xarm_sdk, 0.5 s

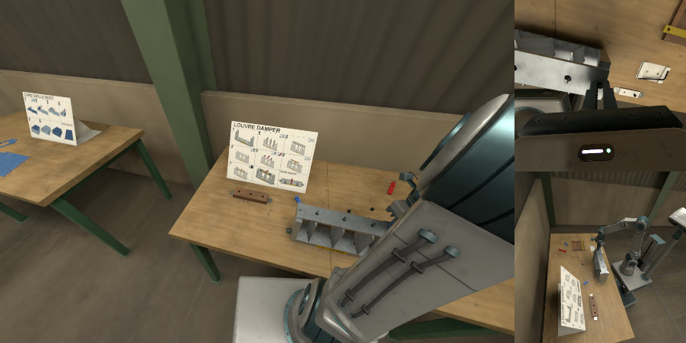R 289 -268 176, 0 0 -100, 9 -100 0, 9. Base. Camera 6 153 680, 72 3 -69, 4 -100 0
arm.set_servo_cartesian([288.6, -268.3, 176.0, 180.0, 0.0, 5.1])
arm.set_gripper_position(68)
base.move(0.0, 0.0, 0.0)

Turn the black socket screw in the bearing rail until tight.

arm.set_servo_cartesian([288.6, -268.4, 175.9, 179.9, 0.0, -60.4])
arm.set_gripper_position(0)
